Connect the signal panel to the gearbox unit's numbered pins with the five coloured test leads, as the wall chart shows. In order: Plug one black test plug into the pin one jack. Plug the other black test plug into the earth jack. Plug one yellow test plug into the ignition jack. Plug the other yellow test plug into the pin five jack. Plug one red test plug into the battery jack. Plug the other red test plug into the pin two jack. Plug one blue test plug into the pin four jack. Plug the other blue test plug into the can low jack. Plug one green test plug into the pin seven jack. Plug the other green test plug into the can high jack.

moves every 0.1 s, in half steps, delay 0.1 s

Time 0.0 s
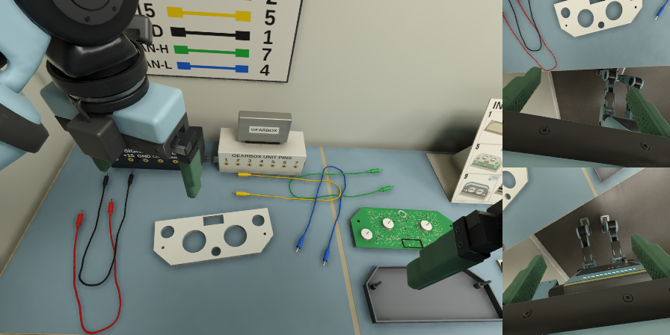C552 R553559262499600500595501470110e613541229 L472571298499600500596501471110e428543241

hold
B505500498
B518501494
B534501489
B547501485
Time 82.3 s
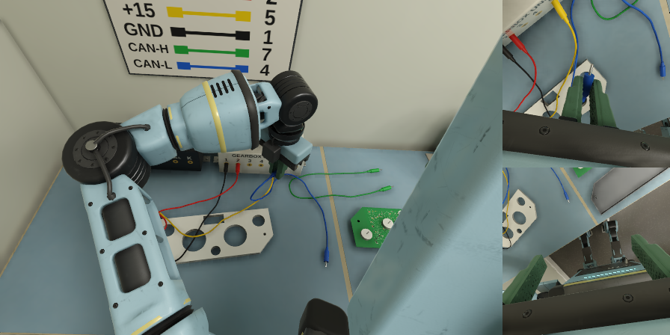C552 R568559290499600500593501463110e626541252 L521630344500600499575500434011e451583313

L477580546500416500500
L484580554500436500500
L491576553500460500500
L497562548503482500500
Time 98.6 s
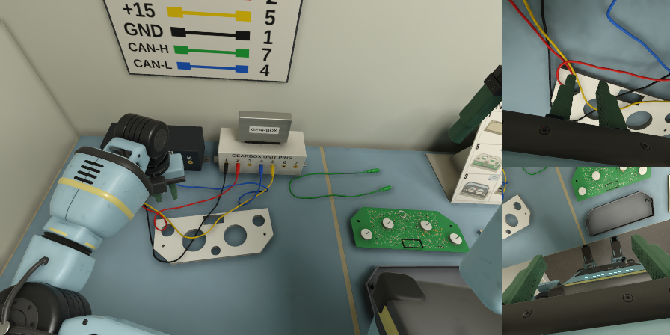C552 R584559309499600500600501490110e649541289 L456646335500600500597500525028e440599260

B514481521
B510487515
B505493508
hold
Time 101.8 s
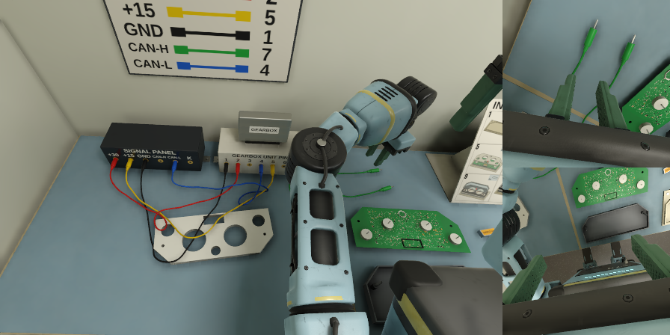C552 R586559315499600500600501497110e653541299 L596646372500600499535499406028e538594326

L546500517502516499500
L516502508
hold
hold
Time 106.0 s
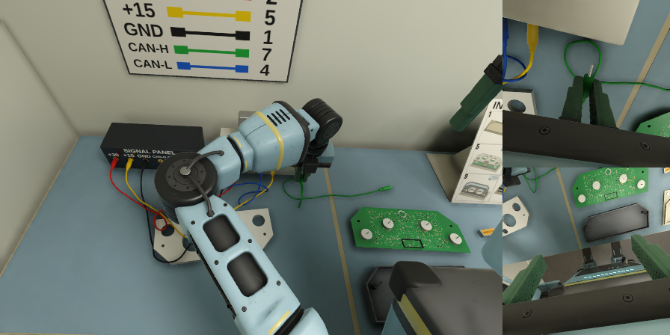C552 R586559315499600500600501497110e653541299 L542652356500600500600500498010e480595310

L501504504500500500500
hold
hold
L497508512
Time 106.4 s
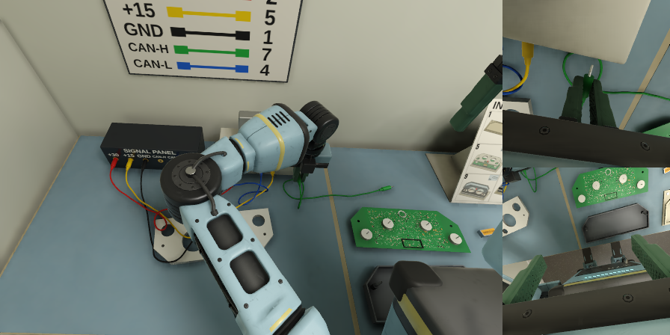C552 R586559315499600500600501497110e653541299 L542655358500600500600500498010e481596311

L494516522
L495514517
hold
hold
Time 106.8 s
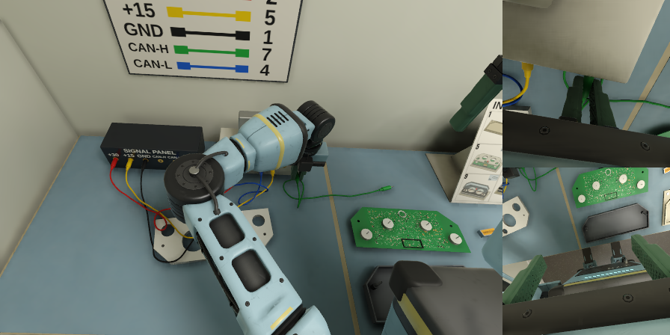C552 R586559315499600500600501497110e653541299 L541657361500600500600500498010e482598312

hold
L499500506
L499500508
L500500510
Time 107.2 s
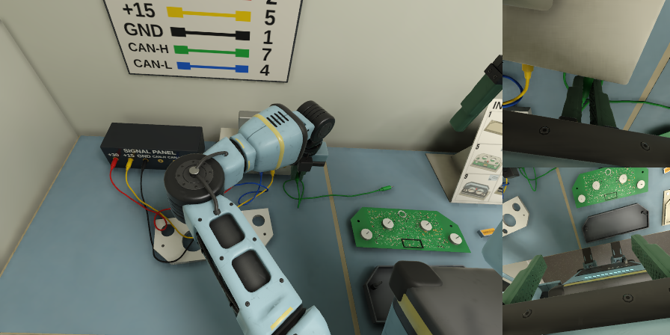C552 R586559315499600500600501497110e653541299 L541657362500600500600500498010e482598312

L500500510
L500500513
L500500513
L500500510
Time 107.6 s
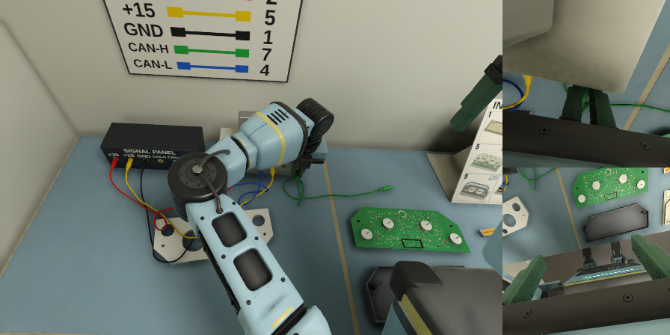C552 R586559315499600500600501497110e653541299 L541657364500600500600500498010e484598312

hold
hold
hold
L501500512
L502500522
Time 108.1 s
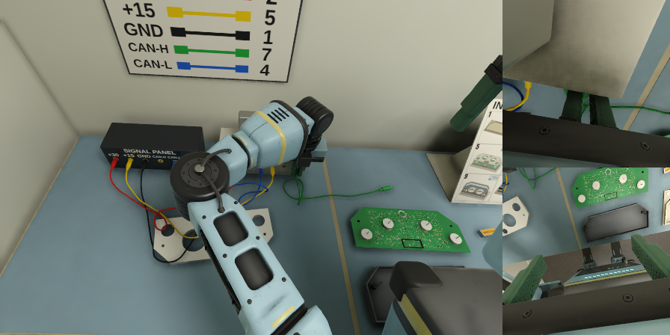C552 R586559315499600500600501497110e653541299 L541657365500600500600500498010e484598313

L501500527
L502500529
L501500527
L501500524
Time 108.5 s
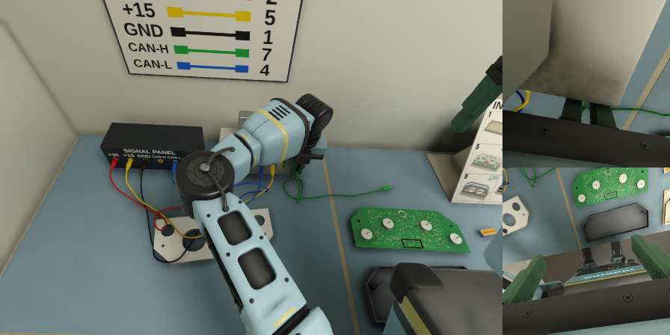C552 R586559314499600500600501497110e653541299 L541657366499600497600500498011e487598314

L500500510
L500500497
L500498497
L500498497
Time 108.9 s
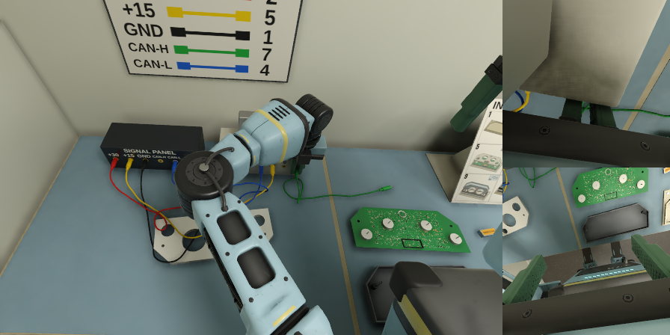C552 R586559315499600500600501497110e653541299 L541657366500600499600500498010e485598314

hold
hold
L500498497500500500518
hold
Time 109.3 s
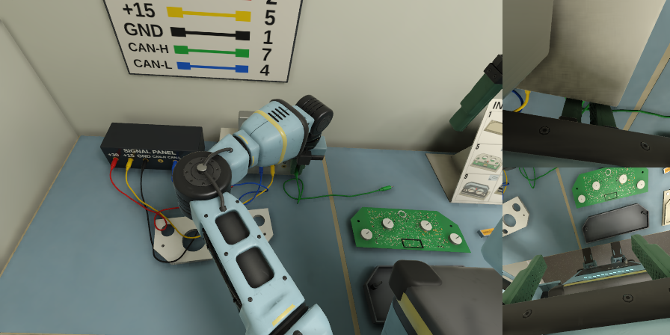C552 R586559315499600500600501497110e653541299 L541657366500600500600500498010e485598314

hold
L500500500
L500496500e499490498
L500478497
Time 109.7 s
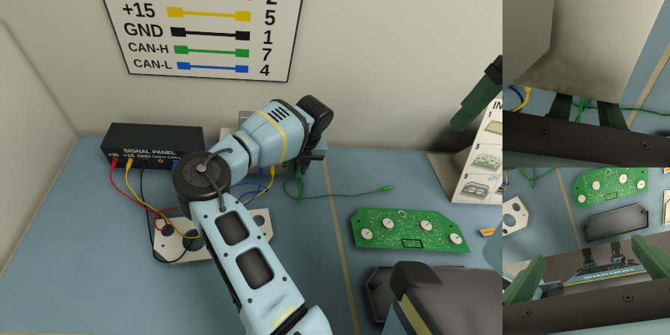C552 R586559315499600500600501497110e653541299 L541657366500600500600500498028e485598313

L501458489
L506452472500504500500
L515460460500508500500
L538472468500520500500
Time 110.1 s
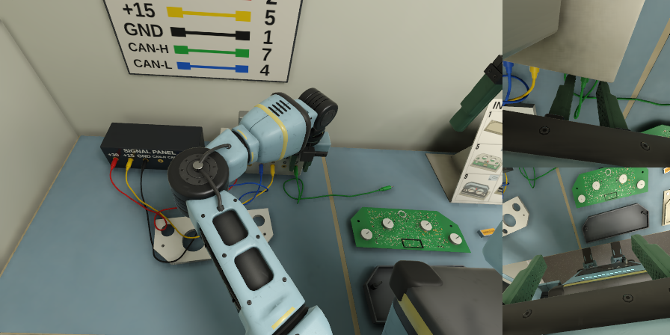C552 R586559315499600500600501497110e653541299 L542650363500600500600500497028e484594312

L563482483500532500500
L592490494500546500500e563488535
L614492500500556500500e582488540
L625490501500562500500e599494542
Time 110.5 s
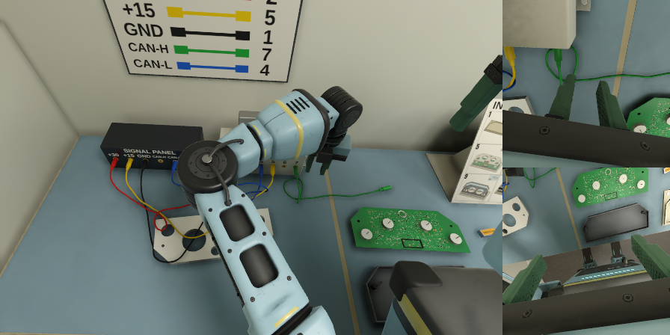C552 R586559315499600500600501497110e653541299 L554645359500600500597500475028e490592316

L625492501500564500500e605500537
L625492501500564500500e612494529
L625490501502564499500
L628490501502564499500
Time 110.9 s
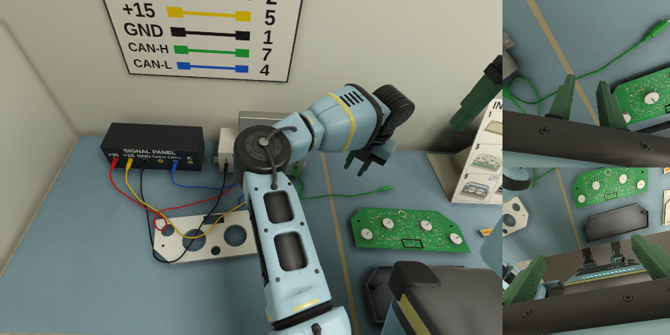C552 R586559315499600500600501497110e653541299 L581643359500600499575500434028e513591324

L622494501500562500500
L602494501502552499500
L574494500502538499500
L538496500502520499500
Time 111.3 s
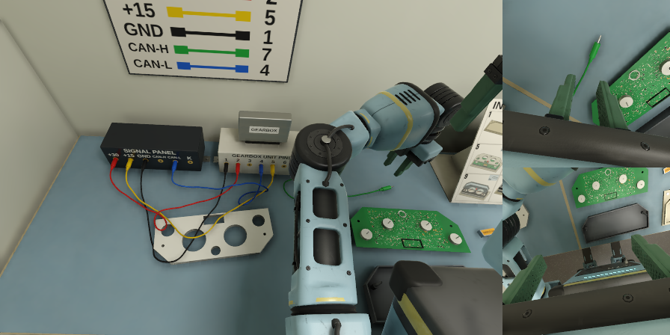C552 R587559315499600500600501497110e653541299 L606641360500600499539500408028e538591326

hold
hold
L498502501500500500500
hold
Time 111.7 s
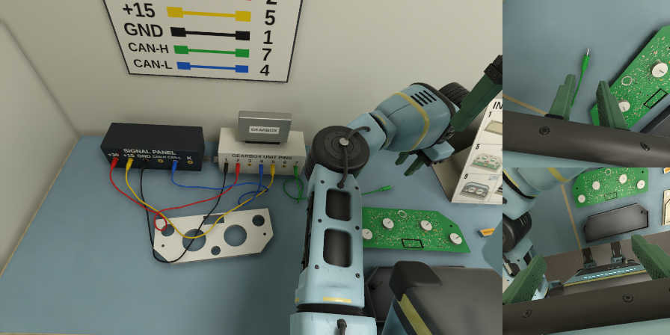C552 R586559315499600500600501497110e653541299 L611641360500600500531500405028e543591325

L500500500
L498506501e497498500
L497536500500502500500e497512502
L494572499e494534505
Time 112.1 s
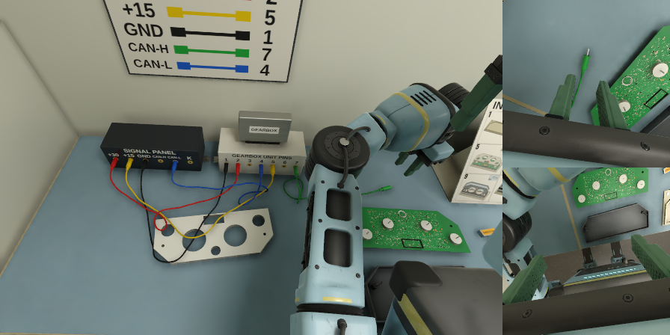C552 R586559315499600500600501497110e653541299 L611641360500600500530500405028e543591325

L494602499500502500500e491552505
L494608499500504500500e494556502
L497582500
L500548500
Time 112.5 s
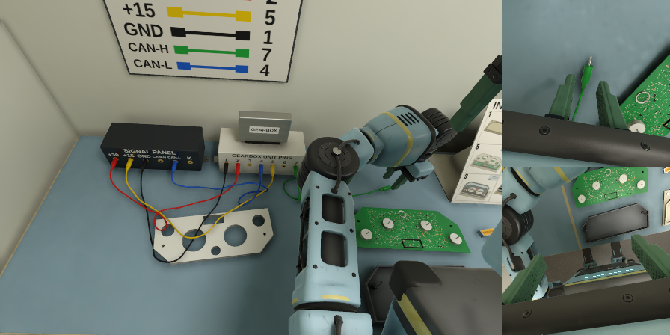C552 R586559315499600500600501497110e653541299 L610661360500600500528500404028e541601326

L502522499
hold
hold
hold
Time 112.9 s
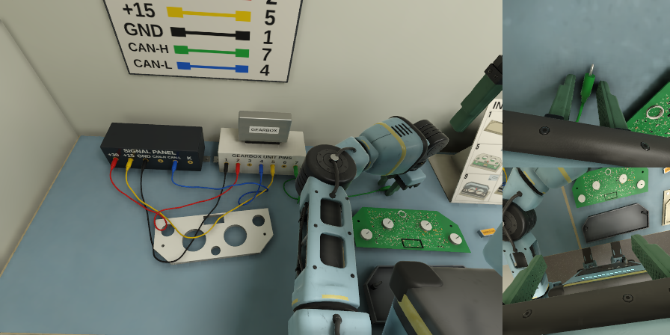C552 R586559315499600500600501497110e653541299 L610666360500600500528500404029e542604325

L502504499500500500472
hold
hold
hold
hold
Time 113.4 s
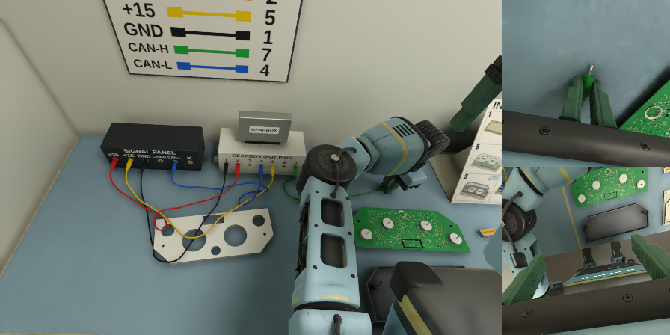C552 R586559314499600500600501497110e654541299 L610666359499600500528500404011e542604325

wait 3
L498486504
L498452504
L491420502499498498500
L475406497500494500500e468444502
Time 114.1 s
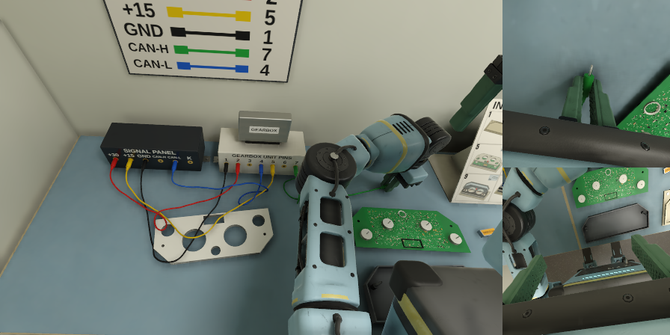C552 R586559315499600500600501497110e653541299 L610662360500600500528500404011e541602326

L445420498500488500500
L412452498500482500500
L386482498497476500500
L372494499498472501500e379494488
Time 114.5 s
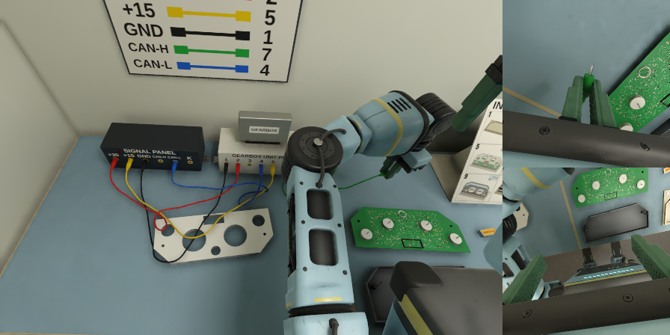C552 R587559315499600500600501497110e653541299 L599647359500600501536501407011e529593326

L366500498498470501500e376496478
L365500497500472500500e380498470
L367502495498472501500e386504462
L365500497498470501500e393502454
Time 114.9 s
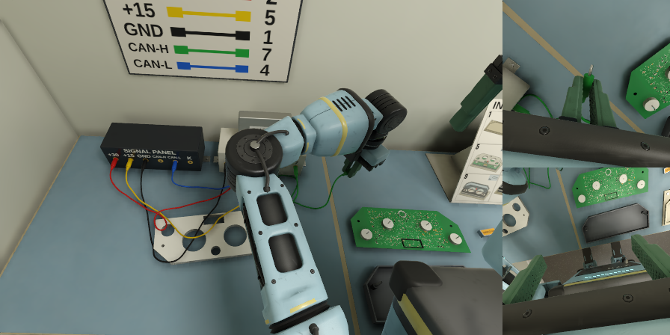C552 R586559315499600500600501497110e653541299 L571646358500600500554500416011e503593322

L366500498498470501500e401500448
L366500498500472500500
L365502497500472500500
L365502497498472501500
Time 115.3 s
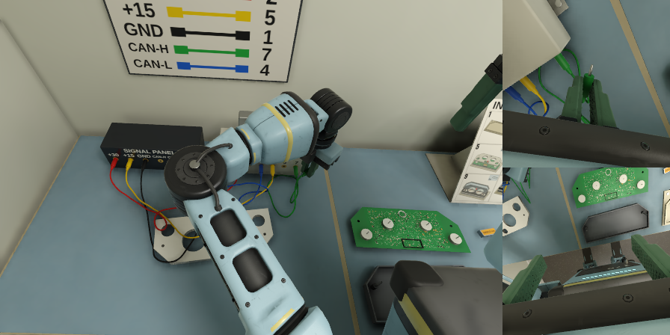C552 R586559315499600500600501497110e654541299 L543646357500600500571500430011e481593310

L366498498498472501500e432500436
L366498498501470502500
L368500497501470502500
L367502495500472500500
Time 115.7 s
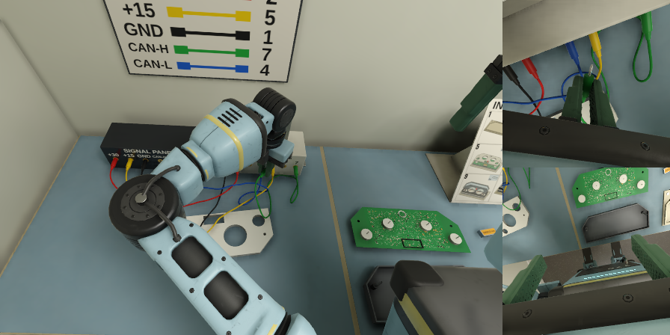C552 R586559315499600500600501497110e654541299 L514646356500600500585500447011e466594296

L365500497500472500500
L365500497500470500500
L366500498498470501500e475498459
L366500498500472503500e482496464
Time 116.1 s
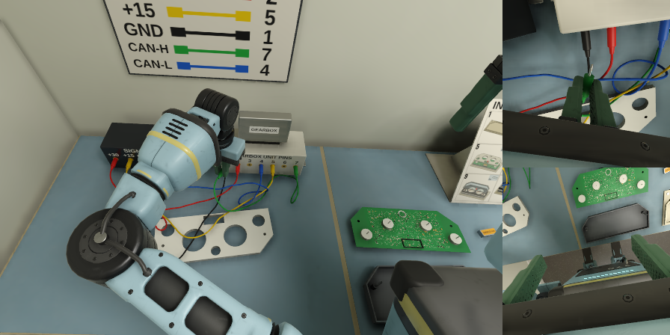C552 R586559315499600500600501497110e654541299 L485646355501600500594499466011e457597283

L371498497501472502500e486500473
L376500498501474502500e491502482
L389508501500476500500e498502497
L405516511500480500500
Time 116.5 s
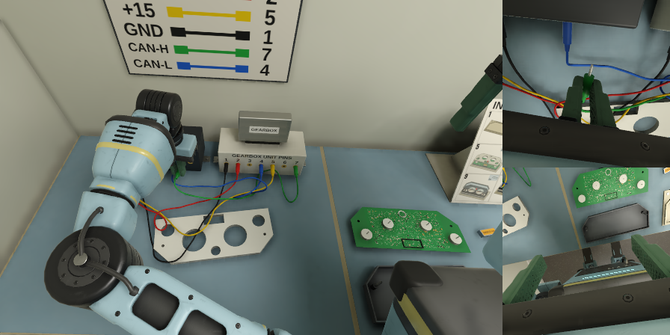C552 R586559315499600500600501497110e654541299 L457646354500600500599500487011e454596277

L434530523501486502500
L470546533500492503500
L493542531
L501522517
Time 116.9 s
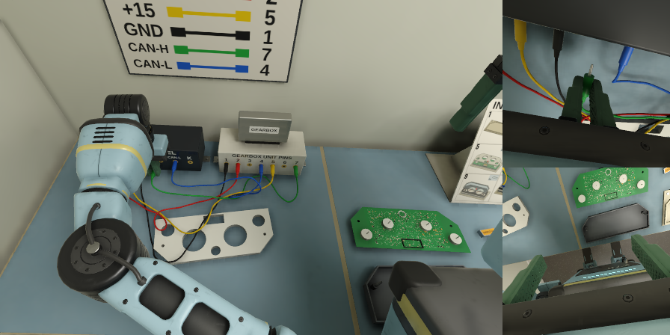C552 R586559315499600500600501497110e653541299 L442652358501600500600499498011e456598282

hold
hold
hold
L502506509
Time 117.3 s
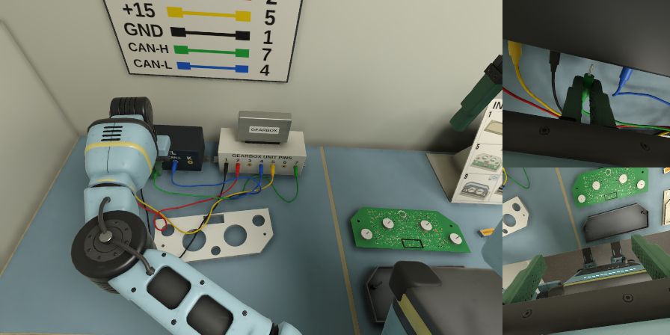C552 R586559315499600500600501497110e653541299 L442655360500600500600500498011e457599285

L504512518
L504510518
L501504512
L500500510
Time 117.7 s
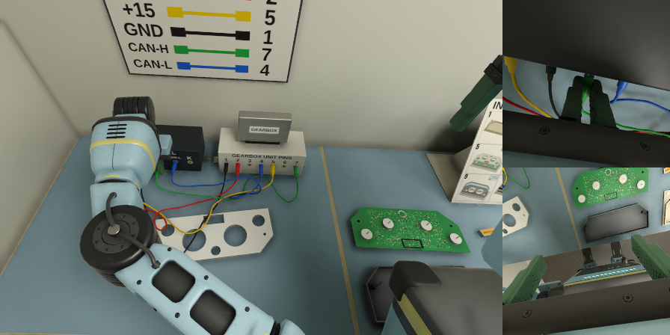C552 R586559315499600500600501497110e653541299 L443657363500600500600500498011e459600288

L499498511
L500500513
L501500514
L503498520
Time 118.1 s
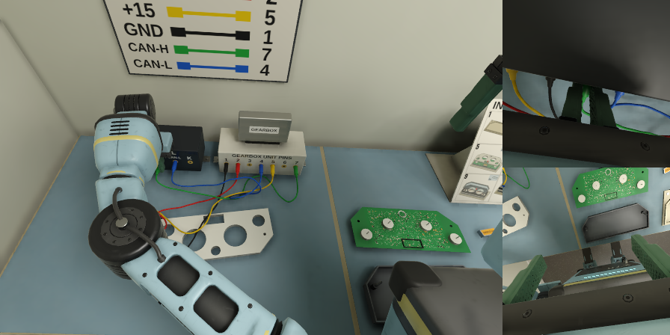C552 R586559315499600500600501497110e653541299 L442657365500600500600500498011e461600290

L504498525
L504500528
L503500530
L503500526
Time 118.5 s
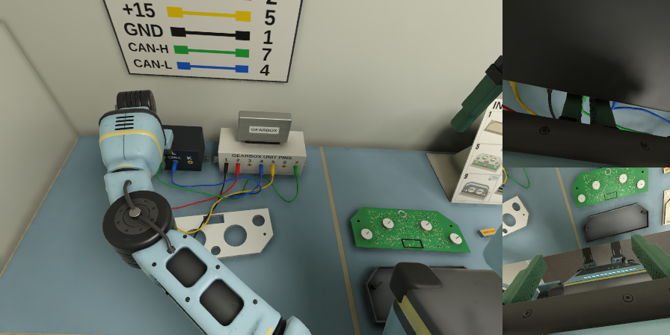C552 R586559314499600500600501497110e653541299 L442656367500600498600500498011e464600295

hold
L502500509
L502500496
L502498493
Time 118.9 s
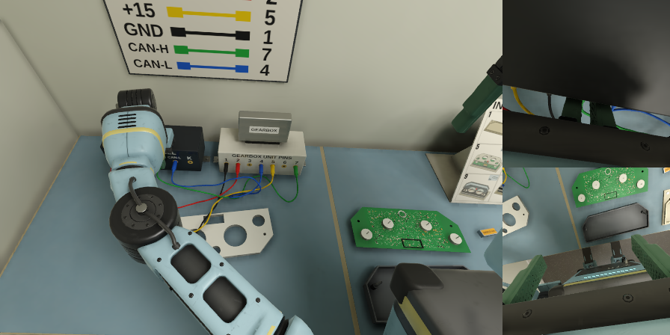C552 R586559314499600500600501497110e653541299 L442657368500600498600500498011e465600296

hold
hold
L503498498500502500517
hold
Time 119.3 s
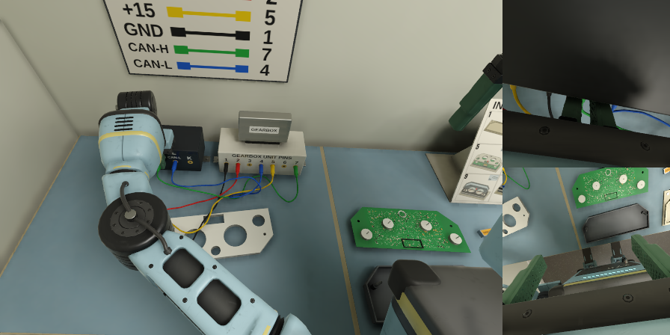C552 R586559315499600500600501497110e653541299 L442657368499600500600501498011e463600293

hold
hold
L500496500
L502470499
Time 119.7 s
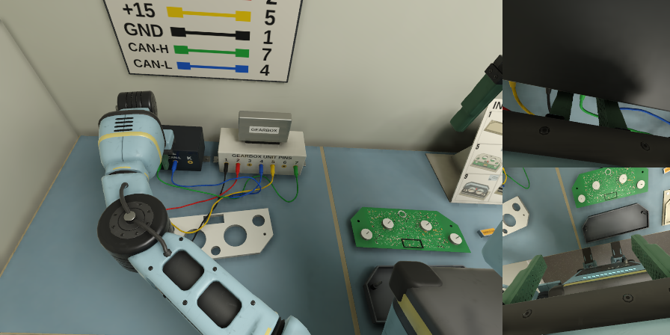C552 R586559315499600500600501497110e653541299 L443656367500600500600500498028e463600293

L506444495e495472491
L521434481
L540436464
L562436449
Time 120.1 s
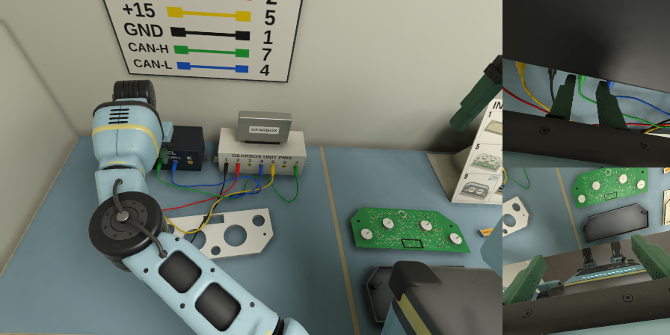C552 R586559315499600500600501497110e653541299 L445647366499600500600501498028e461596290

L576434438
L584434429
L587434427
L586434428
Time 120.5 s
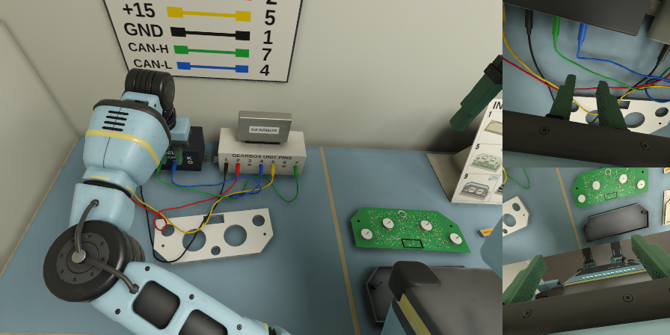C552 R586559315499600500600501497110e653541299 L460633353499600501600501498028e454593278

L583436430
L571446442e495482481
L552460456e497488490
L530478477e499494496
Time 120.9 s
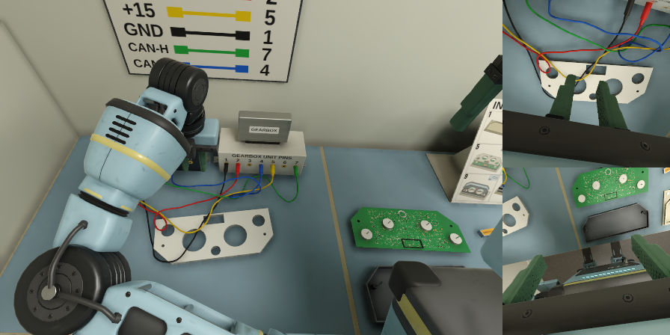C552 R586559315499600500600501497110e653541299 L477620339499600501600501498028e452591271

L511496491
hold
L500500500499500498500
hold
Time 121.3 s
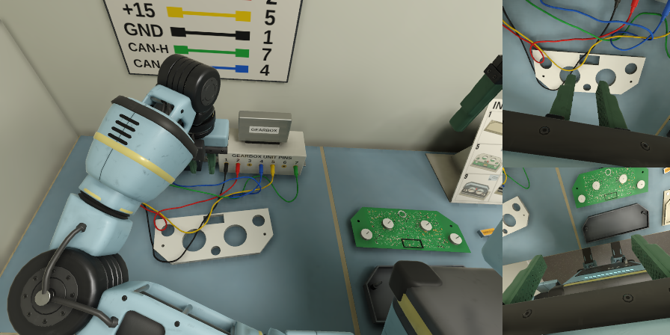C552 R586559315499600500600501497110e653541299 L481617336499600500600501498028e451590270

hold
hold
hold
hold
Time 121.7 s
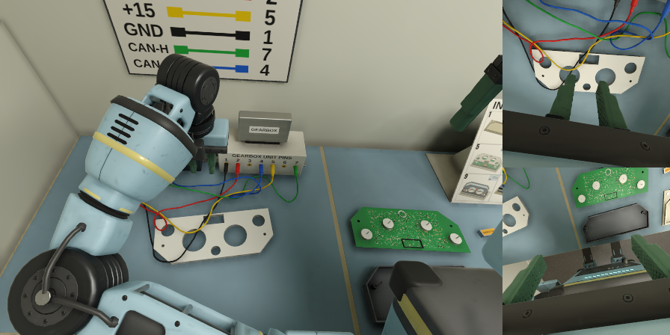C552 R586559315499600500600501497110e653541299 L481617336500600500600500498028e452590270

hold
hold
hold
hold
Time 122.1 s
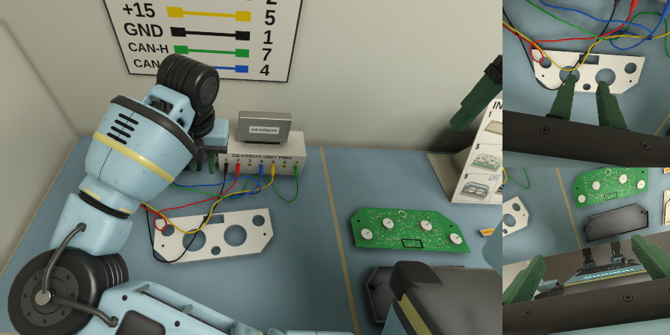C552 R586559315499600500600501497110e653541299 L481617336500600500600500498028e452590270

done
